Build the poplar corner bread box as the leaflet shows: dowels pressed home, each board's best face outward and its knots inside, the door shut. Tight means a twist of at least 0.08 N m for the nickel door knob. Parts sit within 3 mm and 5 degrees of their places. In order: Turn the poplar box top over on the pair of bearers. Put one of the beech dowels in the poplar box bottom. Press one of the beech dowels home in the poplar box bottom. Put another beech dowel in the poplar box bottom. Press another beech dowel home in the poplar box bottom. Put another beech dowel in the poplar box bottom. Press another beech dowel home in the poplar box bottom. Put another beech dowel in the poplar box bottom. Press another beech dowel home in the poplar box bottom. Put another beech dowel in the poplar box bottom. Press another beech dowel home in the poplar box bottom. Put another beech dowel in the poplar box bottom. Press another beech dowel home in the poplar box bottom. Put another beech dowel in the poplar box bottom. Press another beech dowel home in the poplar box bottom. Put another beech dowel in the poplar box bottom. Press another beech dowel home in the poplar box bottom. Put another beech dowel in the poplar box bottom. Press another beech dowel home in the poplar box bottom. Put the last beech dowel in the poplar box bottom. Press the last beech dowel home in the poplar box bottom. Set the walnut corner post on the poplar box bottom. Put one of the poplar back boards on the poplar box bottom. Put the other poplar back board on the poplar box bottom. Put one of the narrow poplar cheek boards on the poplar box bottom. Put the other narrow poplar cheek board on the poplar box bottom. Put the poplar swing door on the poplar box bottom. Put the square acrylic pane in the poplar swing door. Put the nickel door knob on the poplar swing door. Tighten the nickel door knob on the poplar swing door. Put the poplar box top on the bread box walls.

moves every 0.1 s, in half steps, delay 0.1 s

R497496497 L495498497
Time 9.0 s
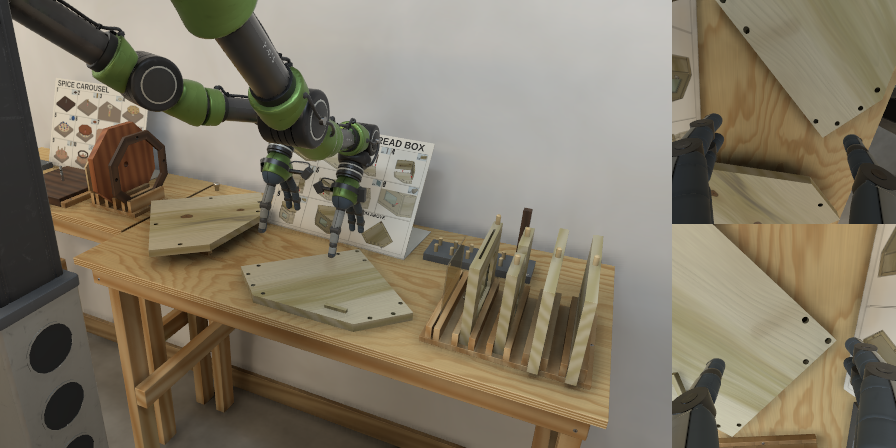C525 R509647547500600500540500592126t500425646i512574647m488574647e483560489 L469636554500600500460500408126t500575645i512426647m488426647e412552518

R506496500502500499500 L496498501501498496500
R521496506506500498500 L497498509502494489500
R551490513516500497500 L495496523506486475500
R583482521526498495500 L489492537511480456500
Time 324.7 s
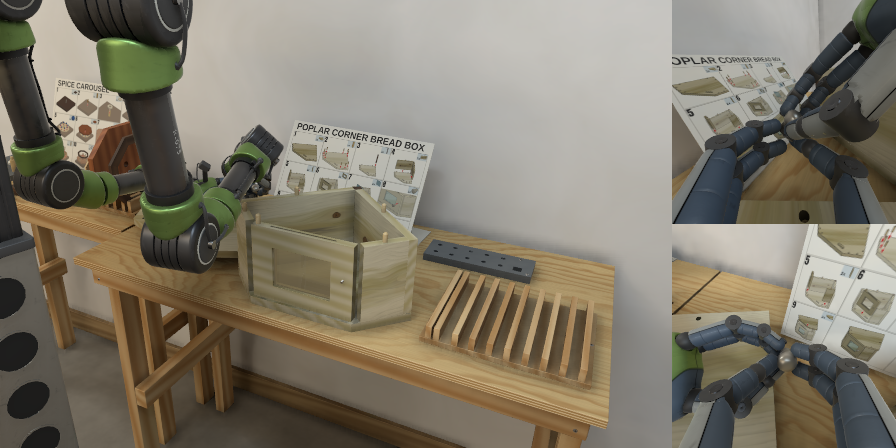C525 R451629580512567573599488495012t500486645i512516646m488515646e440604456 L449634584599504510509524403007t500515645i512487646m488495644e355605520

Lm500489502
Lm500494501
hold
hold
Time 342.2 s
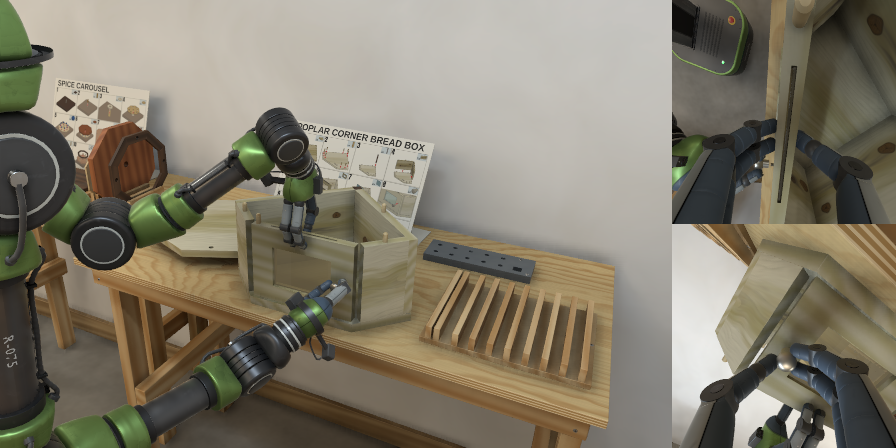C525 R504640480541502591430564531011t500486646i512515646m488514646e410640371 L486624500500600500541500591013t500517645i512486647m488486646e404608467

R503498509
R501498508
R499498504501500504500
R499498503510502524500
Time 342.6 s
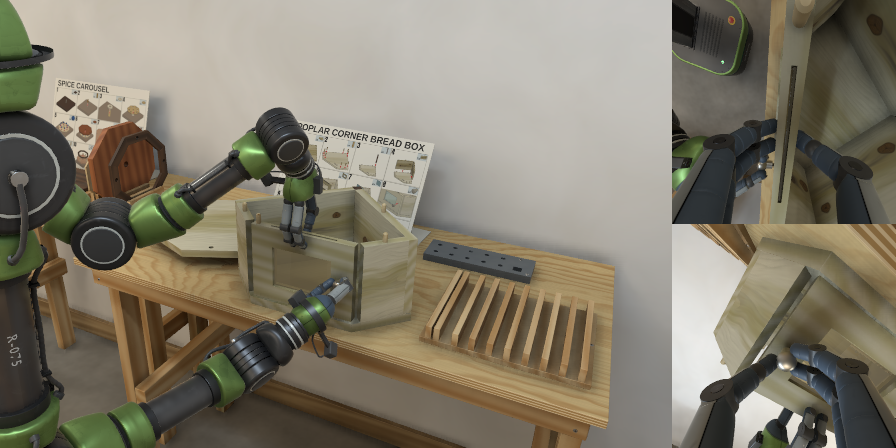C525 R505640481541502591430564531010t500486646i512515646m488513646e411640372 L486624500500600500541500591013t500517645i512486647m488486646e404608467

R501498502522502547500
R501500502531502566500
R501500502533502573500
R499500503534500577500
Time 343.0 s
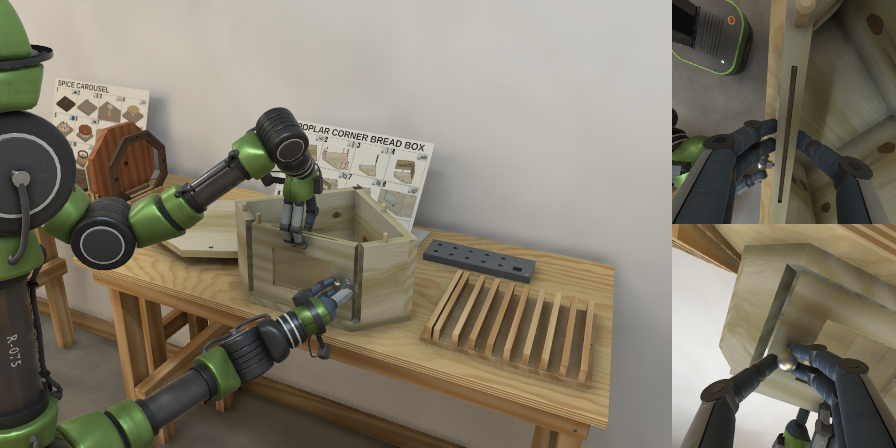C525 R505640481542501591415537539010t500487646i512515646m488513646e411640371 L486623500500600500541500591013t500517645i512486647m488486646e404608467

R499500503535500579500
R499500503536500583500
R499500503537500585500
R499500503539500590500
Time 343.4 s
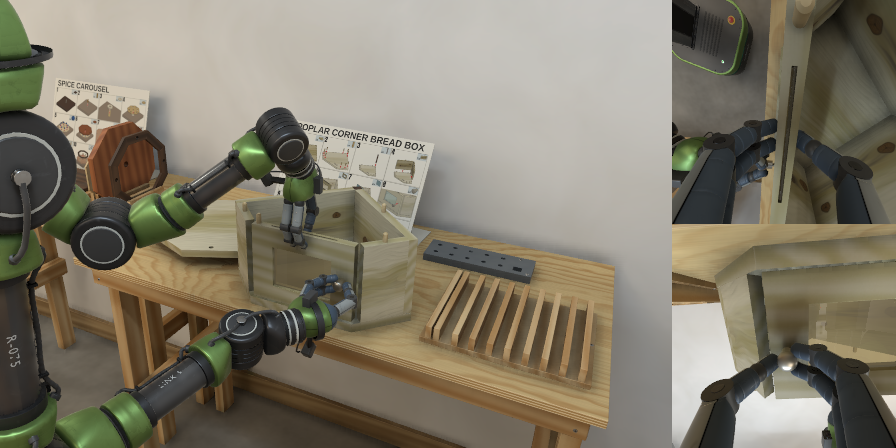C525 R505640481542501591409497542010t500487645i512516646m488513646e411640371 L486623500500600500541500591013t500517645i512486647m488486646e404608467

R499502503545502601500
R497502503551502614500
R495502504555500627500
R493502504560500634500
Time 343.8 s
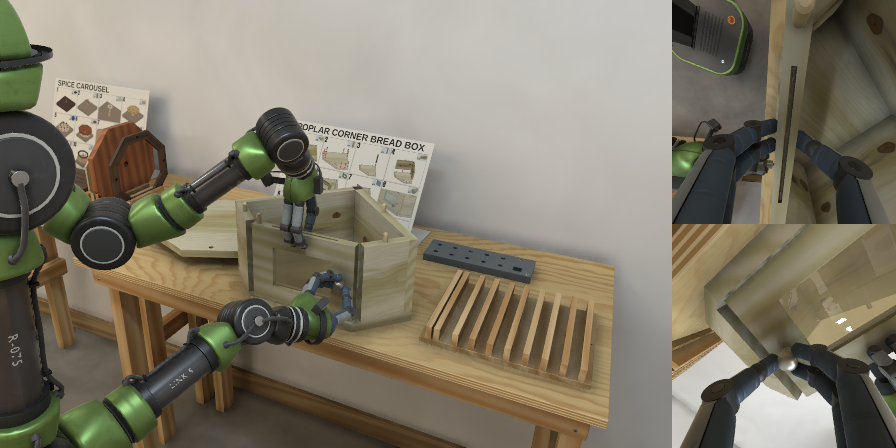C525 R505641481543501590427441535010t500487645i512516646m488514646e411640372 L486623500500600500541500591013t500517645i512486647m488486646e404608467

R493500504562500640500
R493500504562500641500
R493498504562500641500
R493498504564500641500
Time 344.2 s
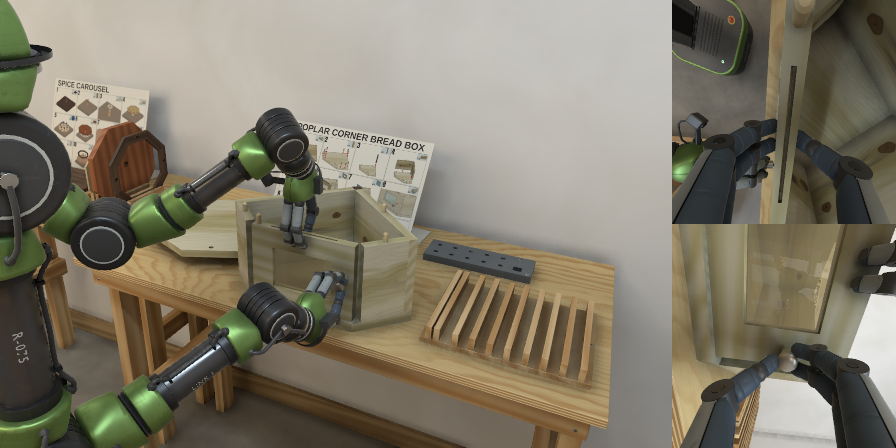C525 R505641481543502590489401507010t500487645i512516646m488514646e414640377 L486624499500600500541500591013t500517645i512486647m488486646e404608467

R493496504564500641500
R493496504564500641500
R495496504564500641500
R495496504564500641500
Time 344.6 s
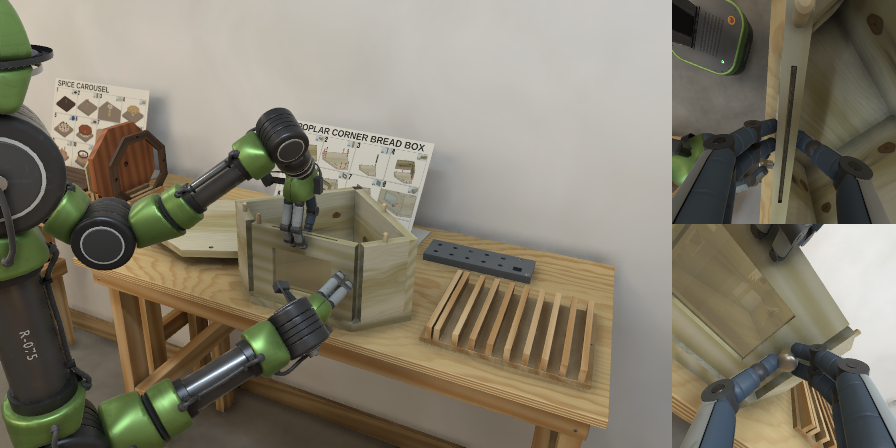C525 R504641482542501591559424473010t500487645i512516646m488514646e418641380 L486624500500600500541500591013t500517645i512486647m488486646e404608467

R494494502564500641500
R496494501564500641500
R496494501564500641500
R496494501564500641500
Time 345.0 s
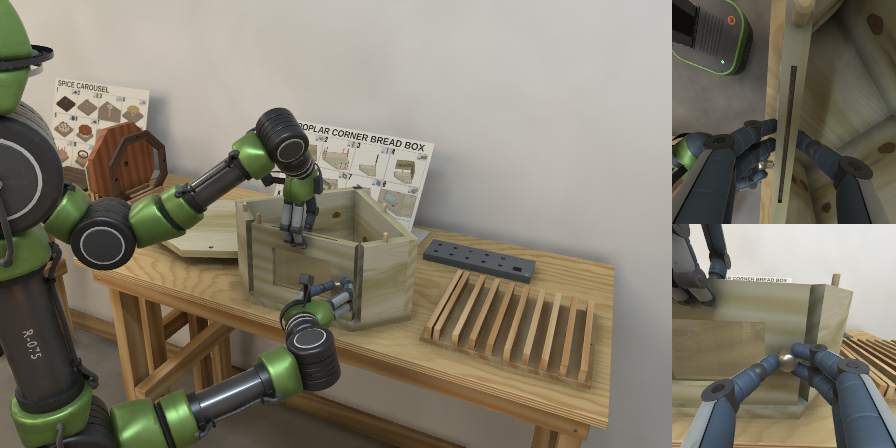C525 R504641482542502591591496458010t500487645i512516646m488514646e421641382 L486624500500600500541500591013t500517645i512486647m488486646e404608467

R498494501565502643500
R498494501565502643500
R500496500565502643500
R500496500564502639500
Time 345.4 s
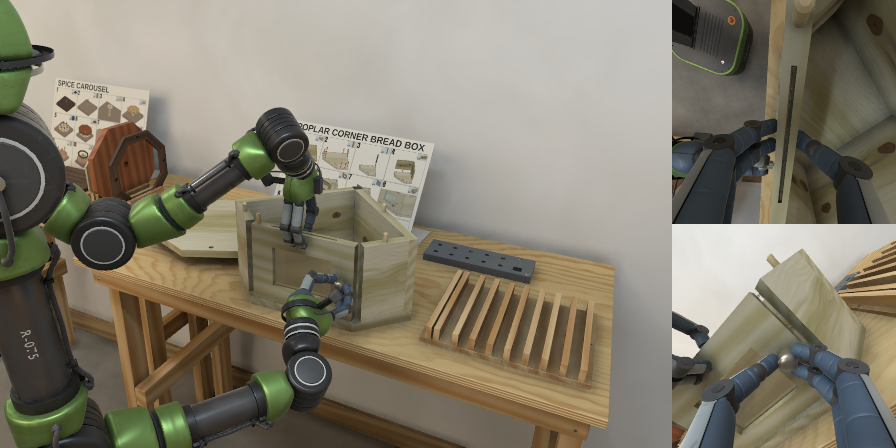C525 R504640482542502591563572470010t500487645i512516646m488514646e419641381 L486623500500600500541500591013t500517645i512486647m488486646e404608467

R500498500557502626500
R500498500549502608500
R498500501534500575500
hold
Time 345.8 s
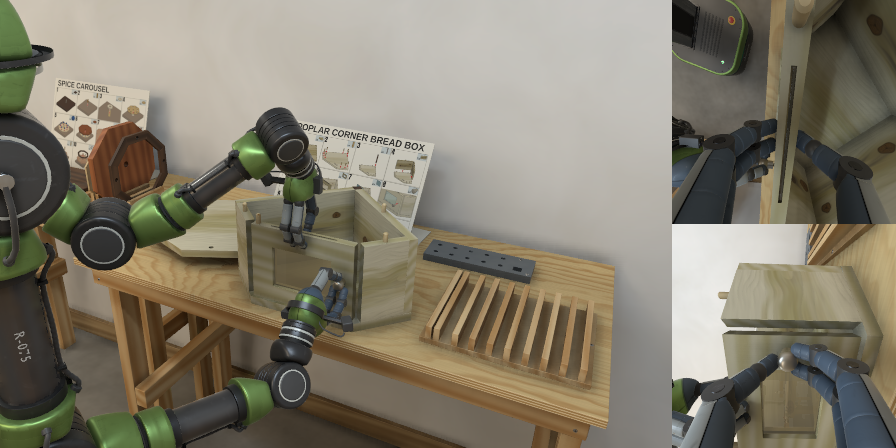C525 R504639482542502591504600496010t500487645i512516646m488514646e415640378 L486623500500600500541500591013t500517645i512486647m488486646e404608467

hold
hold
hold
hold
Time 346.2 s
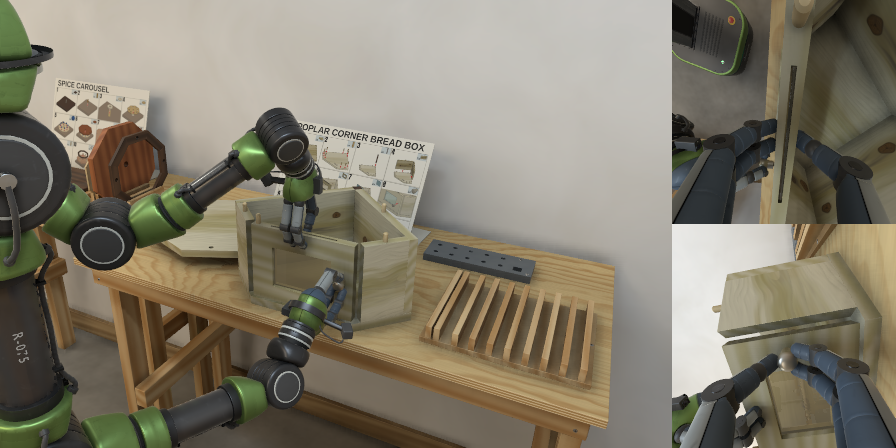C525 R504640482541502591492600502010t500487646i512516646m488514646e414640377 L486624500500600500541500591013t500517645i512486647m488486646e404608467

hold
Rt500508496i500492497m500493497
Rt500501500i500499500m500499500
Rt500499500i500501500m500501500
Rt500498500i500503500m500503500
Rt500497500i500504500m500504500
Rt500491499i500507500m500508500
Ri500508500 Lt500484494m500513494
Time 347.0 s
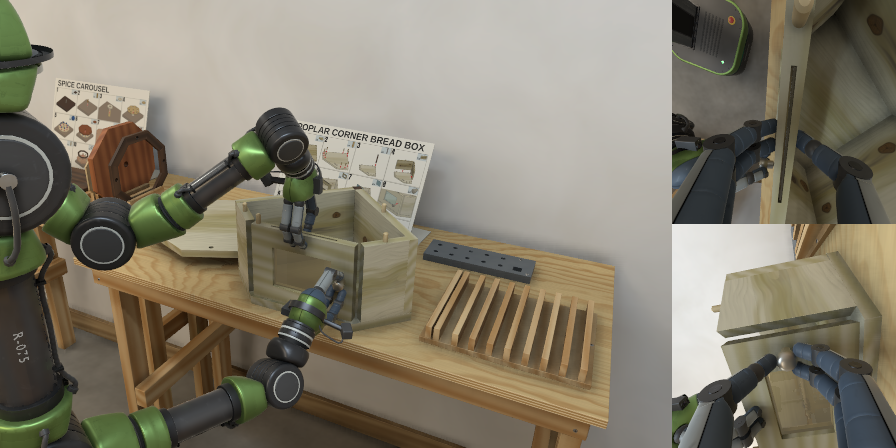C525 R504640482541502591492600502016t500484646i512519646m488516646e414640377 L486624500500600500541500591013t500517645i512486647m488486646e404608467

Ri500504500m500504500
Rt500498500i500499500
hold
R497498497494500489500
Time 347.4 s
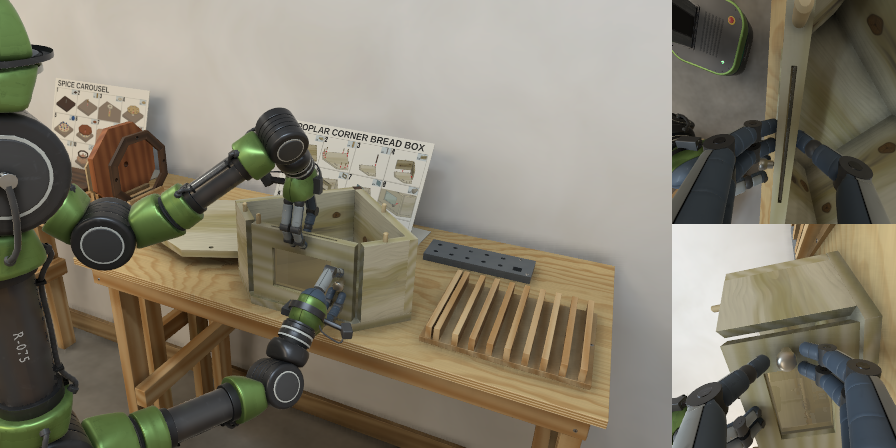C525 R504640482541502591492600502030t500476645i512524646m488522646e414640377 L486624500500600500541500591013t500517645i512486647m488486646e404608467

R495500491483500463500
R496500487471500432500
R494500489455498399500
R494500496446498377500
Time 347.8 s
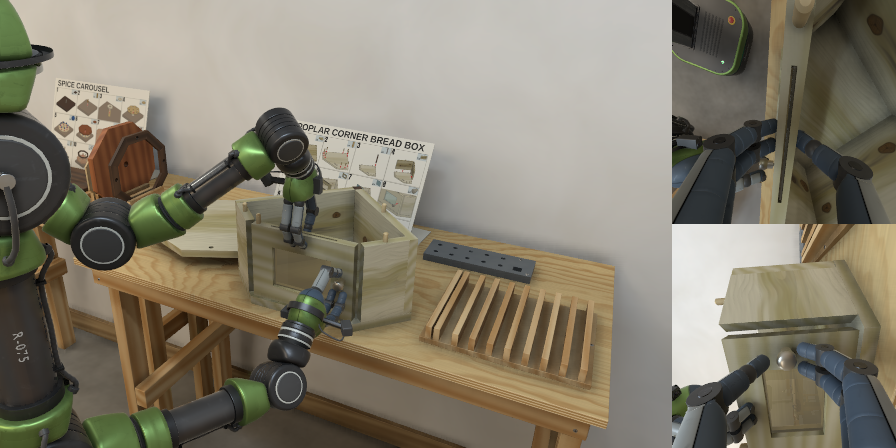C525 R504640481542502591507600495029t500476645i512522646m488522646e414640377 L486624500500600500541500591013t500517645i512486647m488486646e404608467

R496500499438496365500
R496502499436496359500
R496504499433496358500
R497504499433496356500
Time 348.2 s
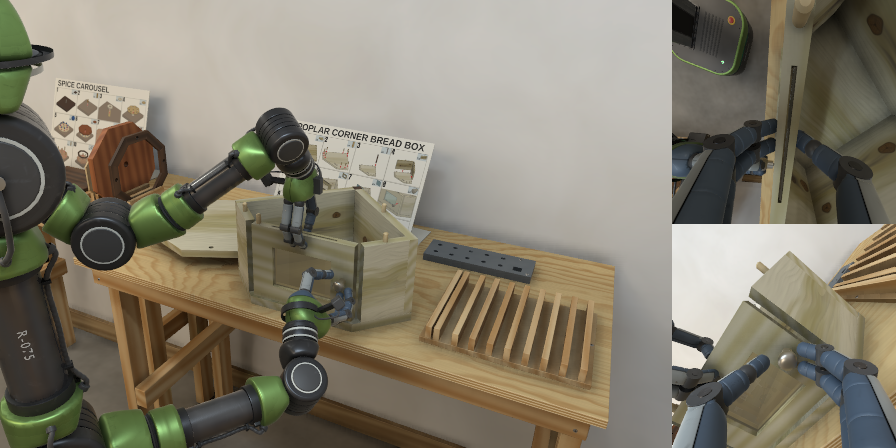C525 R503640481542501591567567468029t500476645i512522646m488522646e418641380 L486624500500600500541500591013t500517645i512486647m488486646e404608467

R497504499433496356500
R499502498434496355500
R499500498435498357500
R499500498435498357500
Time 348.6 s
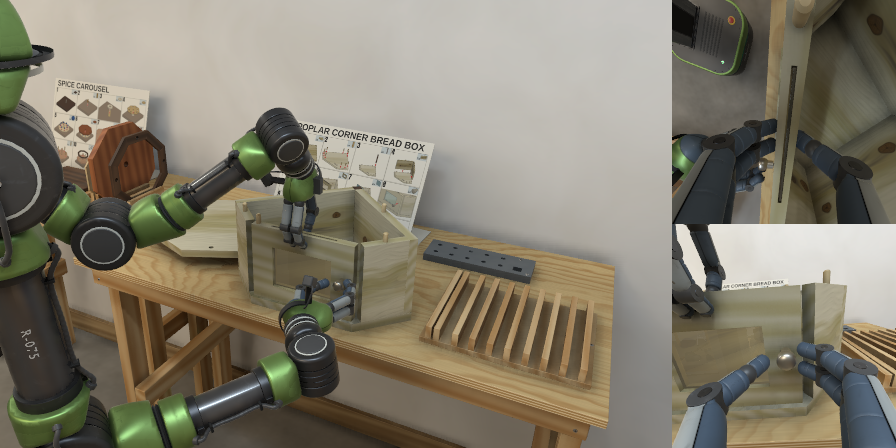C525 R503640481542501591590487459029t500476645i512522646m488522646e420641381 L486624500500600500541500591013t500517645i512486647m488486646e404608467

R497500499433498358500
R499500498433498356500
R499498498433498356500
R499498498434498355500
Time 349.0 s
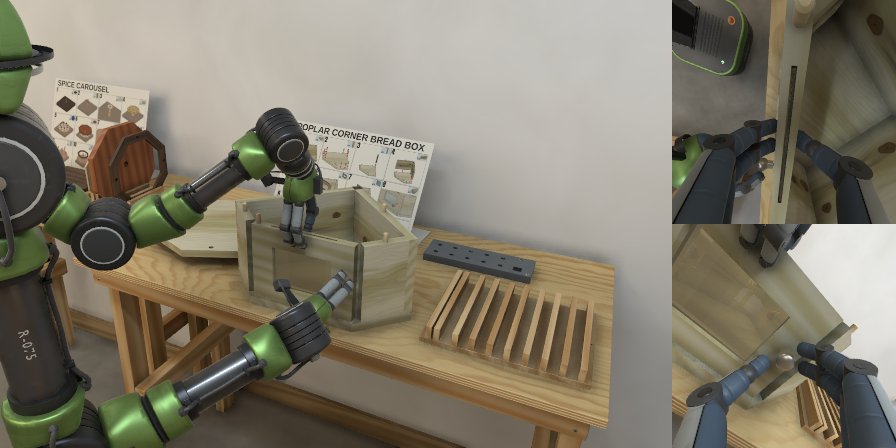C525 R503641481542501591551417478029t500476645i512522646m488522646e418641380 L486624500500600500541500591013t500517645i512486647m488486646e404608467

R499496498434498355500
R497498499434498355500
R497496499434498355500
R497496499438498360500
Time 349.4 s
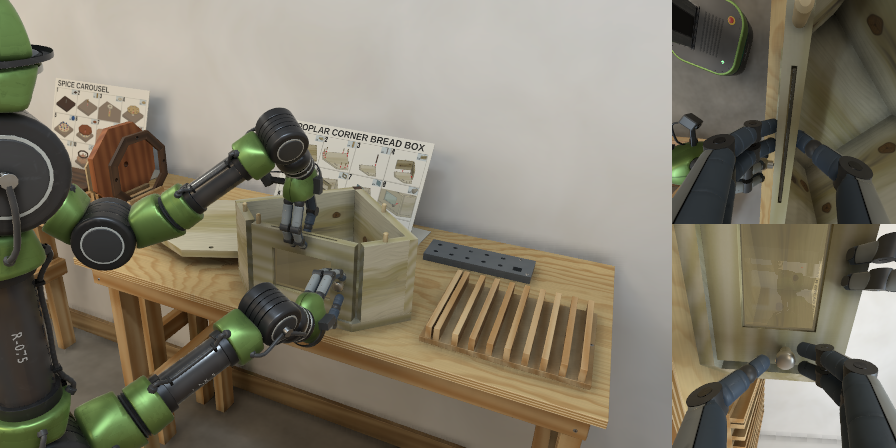C525 R504641480541502591476404512029t500476645i512522646m488522646e413640376 L486624500500600500541500591013t500517645i512486647m488486646e404608467

R496496499441498370500
R496496499447498379500
R494496500453498391500
R494496500457498403500
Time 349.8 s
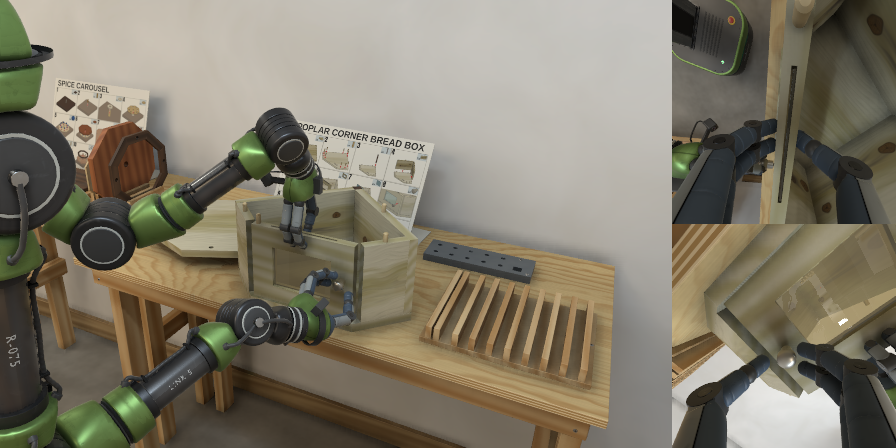C525 R505640480542502591421452538029t500476645i512522646m488522646e410640371 L486624500500600500541500591013t500517645i512486647m488486646e404608467

R492498503460498412500
R494498502464498417500
R494498502465498421500
R494498502466498425500t500503500i500498500m500497500
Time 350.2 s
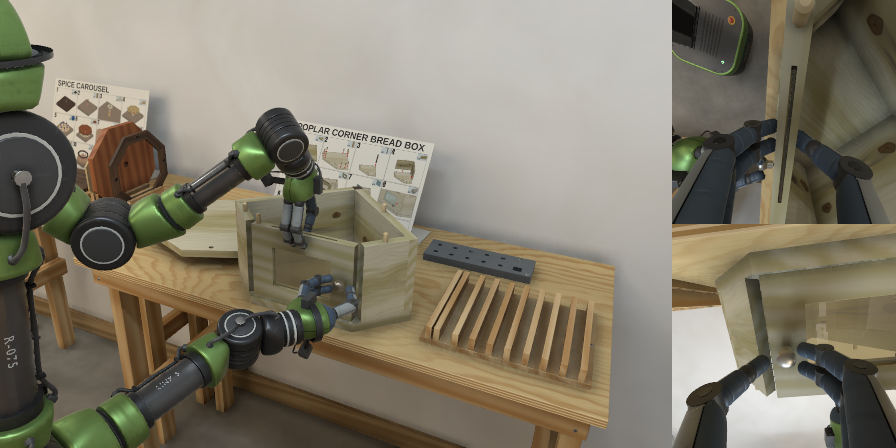C525 R504640480542502591409505542029t500476645i512522646m488522646e410640370 L486624500500600500541500591013t500517645i512486647m488486646e404608467

R494498502475498443500t500504500i500496500m500496500
Rt500504500m500496500
Rt500504500i500496500m500496500
Rt500504500i500496500m500496500
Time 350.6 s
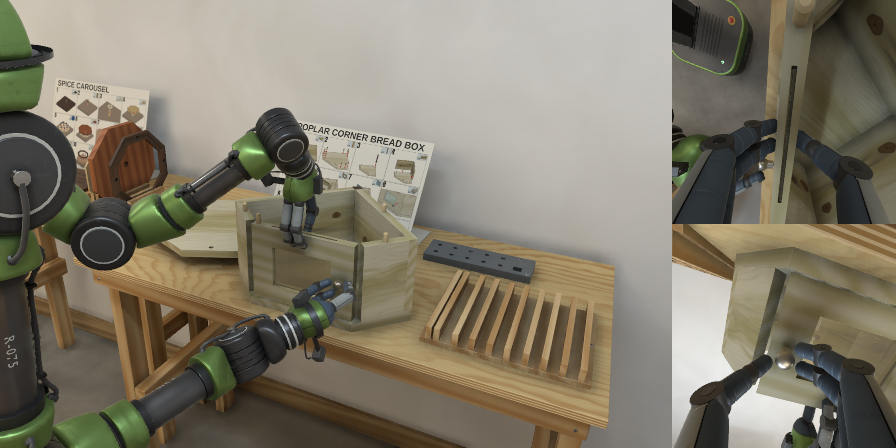C525 R504640480541502591417541537022t500480645i512519646m488518646e410640371 L486624500500600500541500591013t500517645i512486647m488486646e404608467

Rt500504500m500496500
Rt500499500i500496500m500496500
Rt500499500i500496500m500496500
Rm500498500
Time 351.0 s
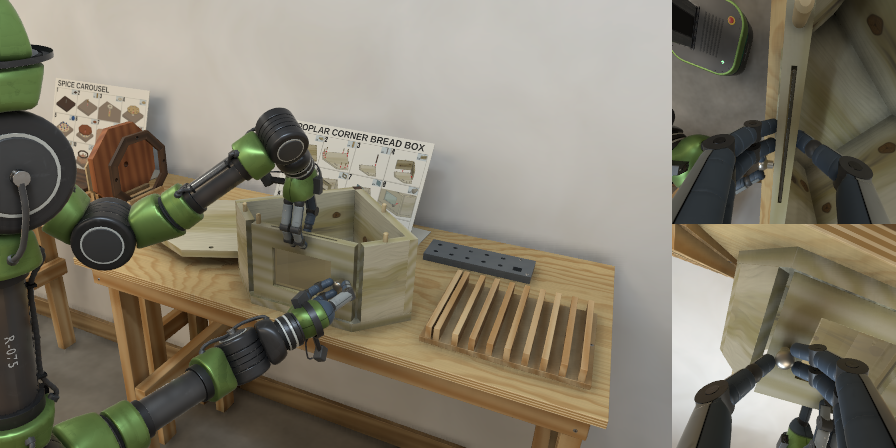C525 R504640480541502591417542537016t500481645i512515646m488514647e410640371 L486624500500600500541500591013t500517645i512486647m488486646e404608467

Ri500496500m500501500
Rt500506498i500497499m500496498
Rt500512496i500493497m500491497
R497496499501500502500t500515494i500490496m500489496
R497498499509500520500t500510496i500492497m500492497
R497498499518502542500t500510496m500492497
R497498499527502561500i500491497
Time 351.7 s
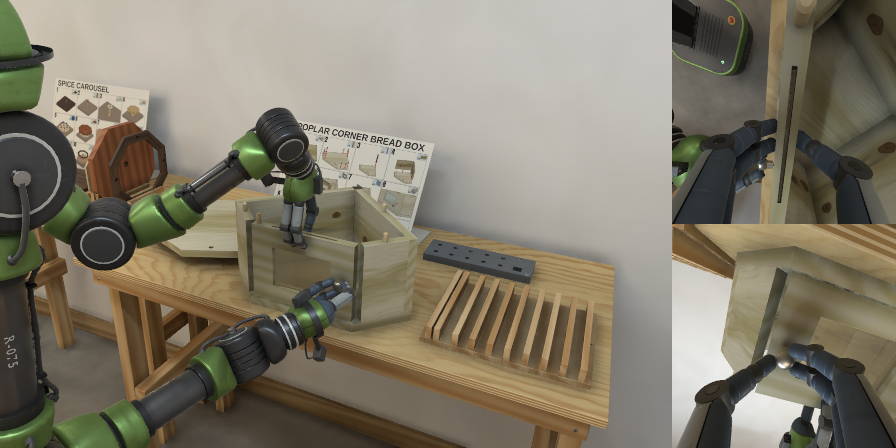C525 R504640480542502591414533539012t500484644i512513646m488513646e410640370 L486624500500600500541500591013t500517645i512486647m488486646e404608467

R497498499532502571500m500491497
R498500501534500577500
R496500501536500581500t500512496i500489496m500489496
R496500501541500590500t500513495i500487495m500487495
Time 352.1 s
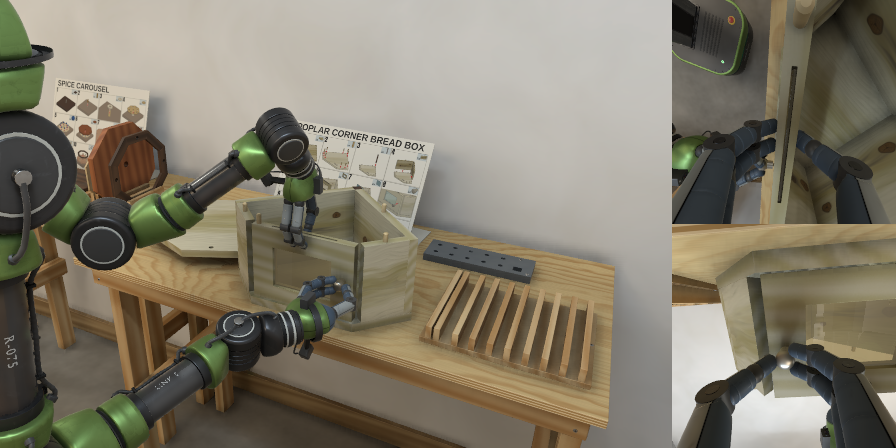C525 R504640480542501591410490542011t500484644i512513646m488513646e410640370 L486624499500600500541500591013t500517645i512486647m488486646e404608467

R494500502544502599500t500514494i500487494
R494500502548502612500
R494500502555500625500
R494498502560500634500
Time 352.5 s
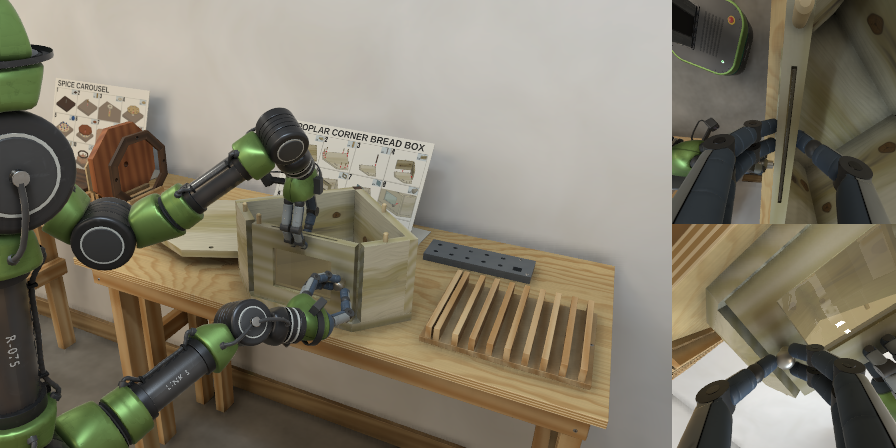C525 R504641480543501590427441535011t500485644i512513646m488513646e410640371 L486624499500600500541500591013t500517645i512486647m488486646e404608467

R494498502562500641500
R494498502563500643500 Lt500485494i500515493
R494496500566500645500
R494496500566500645500
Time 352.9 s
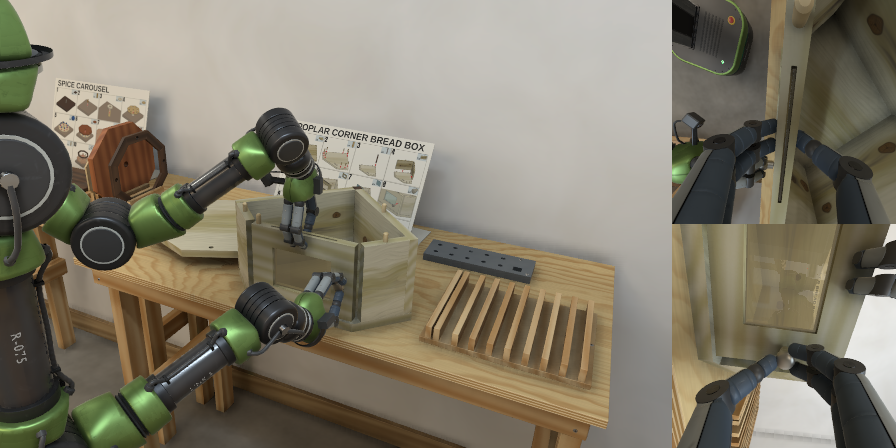C525 R504641481542501591490401506011t500485644i512513646m488513646e413640376 L486624500500600500541500591013t500517645i512487647m488487646e404608467

R494496500566500645500
R496496499564500645500
R496496499564500645500
R496494501566500645500
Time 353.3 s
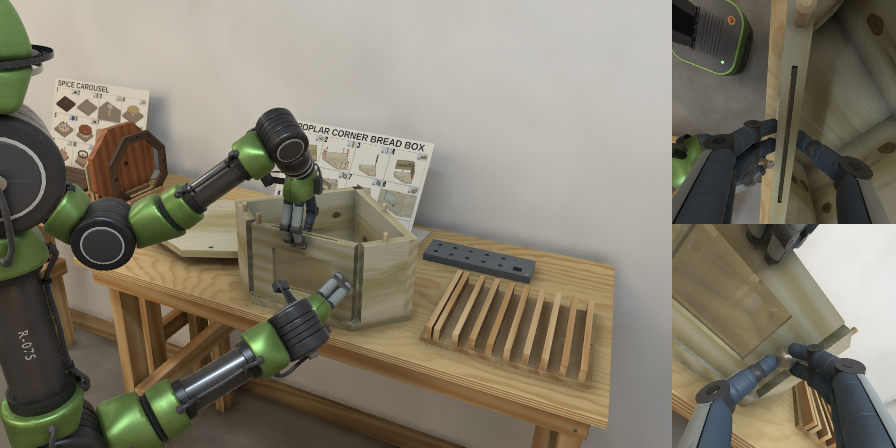C525 R504641481542502591562426473011t500485644i512513646m488513646e418641380 L486624500500600500541500591013t500517645i512487646m488487646e404608467

R496494501566502645500
R497494499565502643500
R497494499565502643500
R497496499567502642500
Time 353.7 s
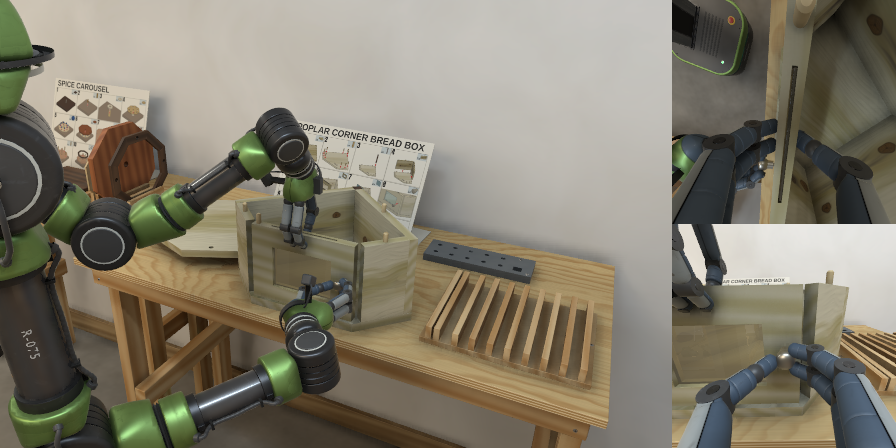C525 R504640481542502591591503458011t500485644i512513646m488513646e420641381 L486624500500600500541500591013t500517645i512487646m488487646e404608467

R497496499567502644500
R499496498567502644500
R499496498566502645500
R499498498562502635500
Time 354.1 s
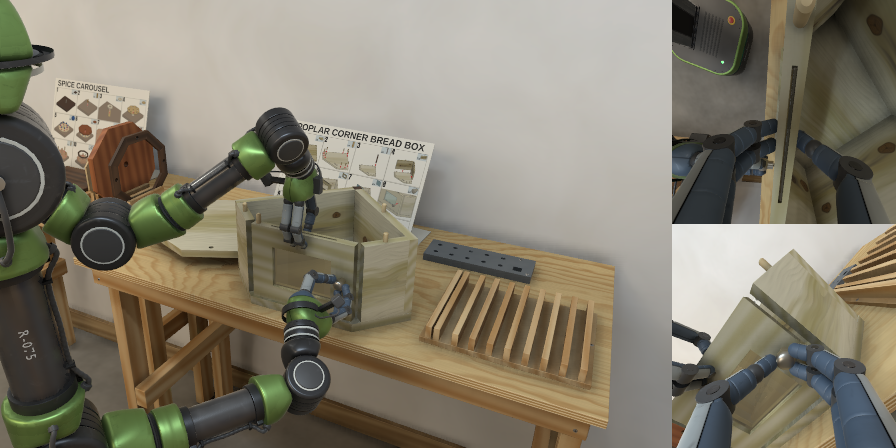C525 R504640481541502591557578473011t500485644i512513646m488513646e418641380 L486623500500600500541500591013t500517645i512487646m488487646e404608467

R497500499555502619500
R497500499541502592500t500511496i500488495m500488495
R497500499525502557500t500509497i500489496m500489496
Rt500508497i500490496m500490496
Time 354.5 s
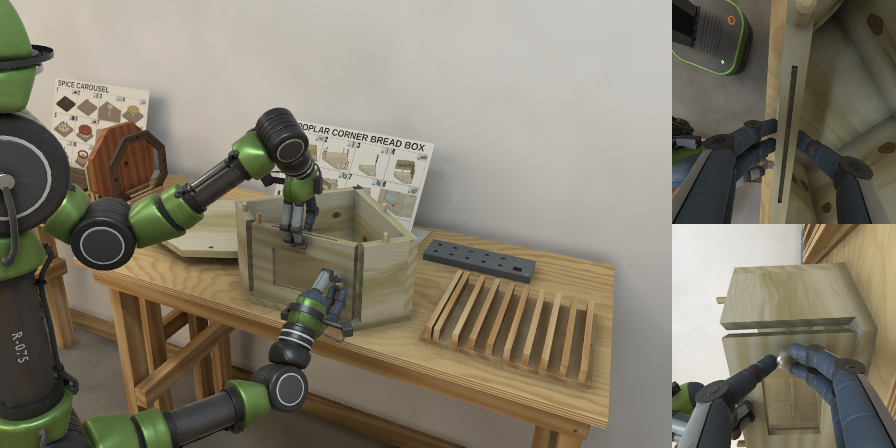C525 R504640481541502591499600498011t500484644i512513646m488512646e414640377 L486624500500600500541500591013t500517645i512487646m488487646e404608467

hold
Rm500491496
hold
R497498499500500500500
hold
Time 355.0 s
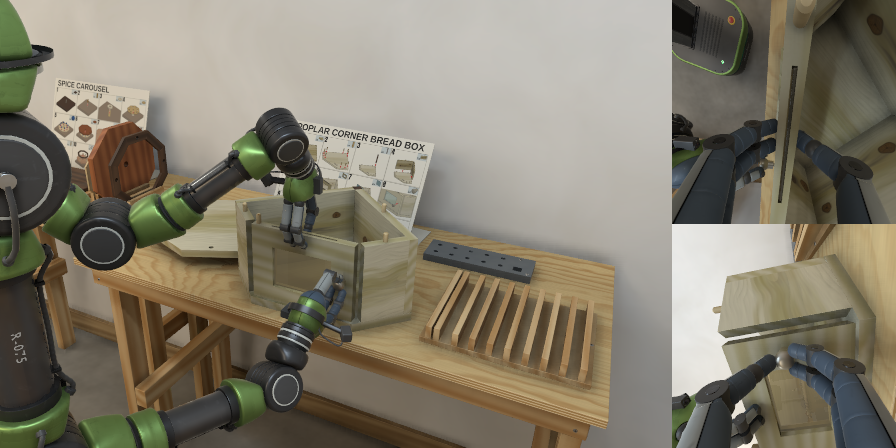C525 R504640481541502591491600502011t500484645i512513646m488512646e413640376 L486624500500600500541500591013t500517645i512487646m488487646e404608467

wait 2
Rt500505498i500495498m500495498
Rt500501500i500499500m500499500
Rt500499500i500501500m500501500
Rt500497500i500503500m500503500
Rt500496500i500504500m500504500
Rt500494500i500507500m500508500
Rt500496500i500507500m500508500
Rm500505500
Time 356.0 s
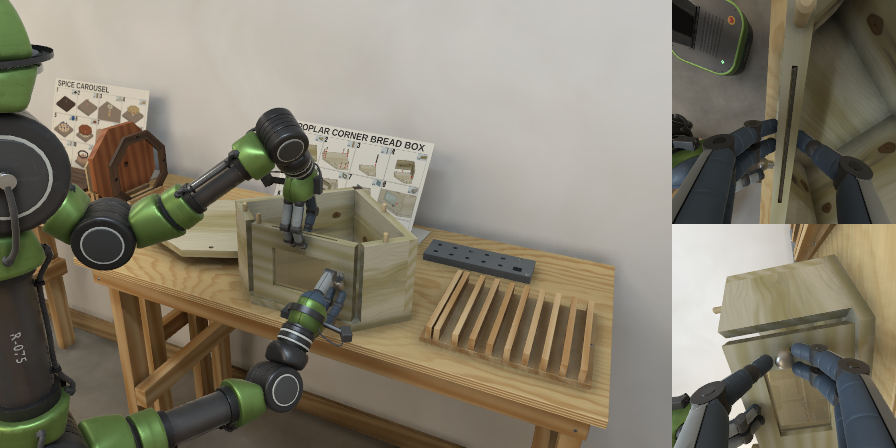C525 R504640481541502591491600502021t500479645i512517646m488517646e413640376 L486624500500600500541500591013t500517645i512487646m488487646e404608467

hold
hold
R496498501496500489500
R496498501483500463500
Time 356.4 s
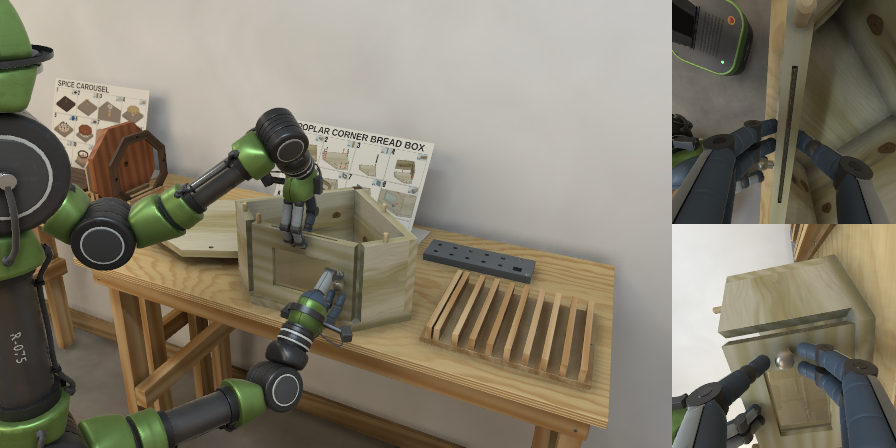C525 R504640481541502591492600502028t500476645i512522646m488522646e413640376 L486624500500600500541500591013t500517645i512487646m488487646e404608467

R496498501471500432500
R497498499455498399500
R496498499444496377500
R496500501437496363500
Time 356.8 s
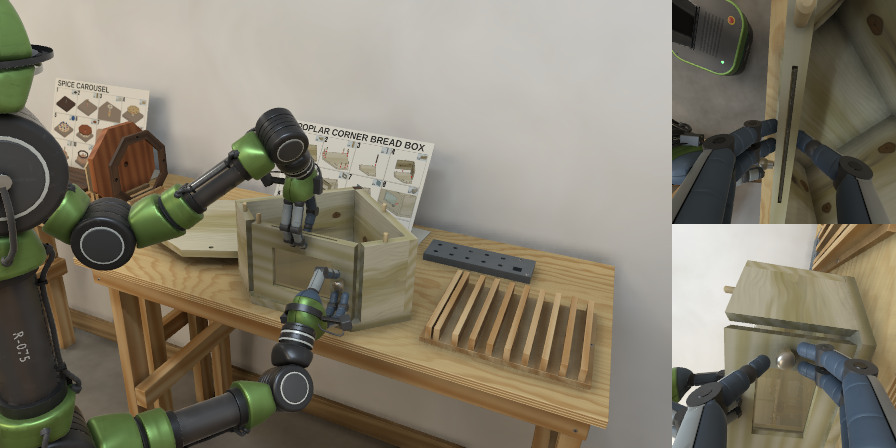C525 R504640481542501591528595486028t500476645i512522646m488522646e415640378 L486624500500600500541500591013t500517645i512487646m488487646e404608467

R496502501436496359500
R496502501435496357500
R496502499435496357500
R497502499433496356500
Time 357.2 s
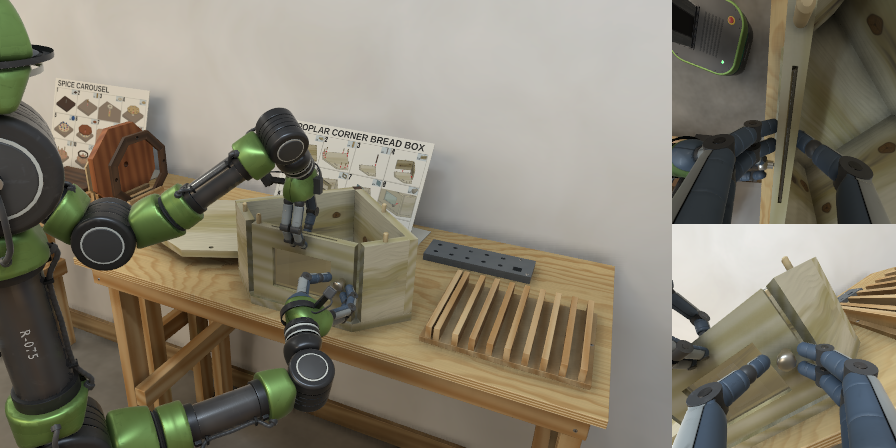C525 R504640481542501591583540461028t500476645i512522646m488522646e419641381 L486624500500600500541500591013t500517645i512487646m488487646e404608467

R497502499433498356500
R499502498433498356500
R499502498435498357500
R499500498435498357500
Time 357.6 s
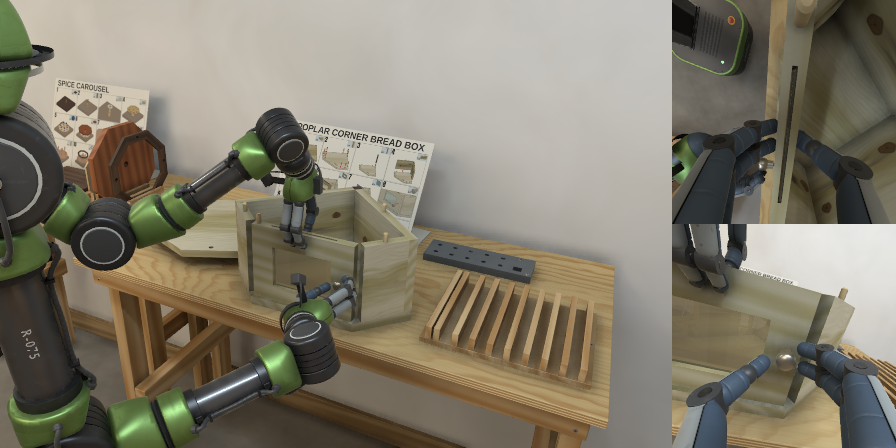C525 R504640481542501591582456463028t500476645i512523646m488522646e420641381 L486624500500600500541500591013t500517645i512487646m488487646e404608467

R499500498433498358500
R499498496433498356500
R499498496433498356500
R499496496434498355500
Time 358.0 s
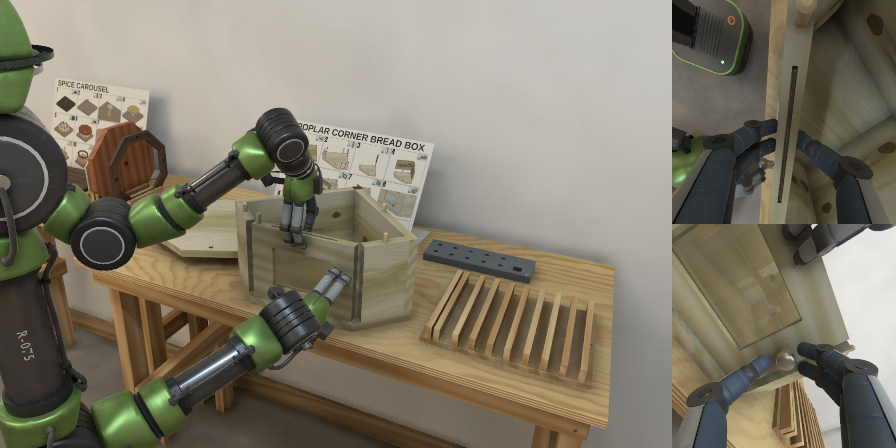C525 R504641481542501591524404490028t500476645i512523646m488522646e417641379 L486624500500600500541500591013t500517645i512487646m488487646e404608467

R499496498434498355500
R497496499434498355500
R497496499438498359500
R496496499441498370500
